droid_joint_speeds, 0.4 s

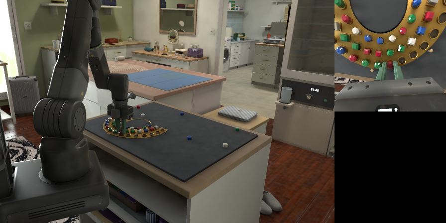R joints -59 40 109 0 30 19, 312 290 32, 0 0 -100, 63 -78 0, 18. Torso joints 504. Base. Camera 40 -846 533, 38 86 -33, 92 -39 2

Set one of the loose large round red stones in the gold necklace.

[0.00, 0.03, 0.00, 0.00, -0.03, 0.00, 1.00, -0.001, 0.000, 0.000, 0.000]
